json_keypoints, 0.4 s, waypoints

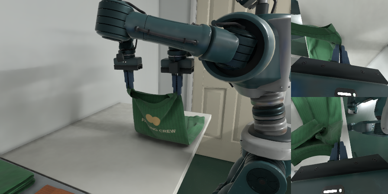R 252 150 1068, 2 -10 -99, -98 -19 0, 5. L 465 181 1069, 1 -10 -100, 98 20 -1, 5. Base. Camera -92 783 1226, 60 -76 -24, -79 -61 -1
{"right": {"points": [250.1, 161.8, 1187.3, 264.2, 151.9, 1068.0, 240.1, 147.1, 1068.0]}, "left": {"points": [463.8, 192.1, 1188.9, 477.6, 183.1, 1069.4, 453.3, 178.1, 1069.5]}, "base": [0.0, 0.0, 0.000]}

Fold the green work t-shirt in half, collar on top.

{"right": {"points": [255.7, 133.7, 1205.7, 266.6, 127.3, 1085.9, 246.9, 123.4, 1086.0]}, "left": {"points": [469.4, 164.2, 1207.2, 483.1, 159.1, 1087.4, 456.9, 153.7, 1087.6]}}
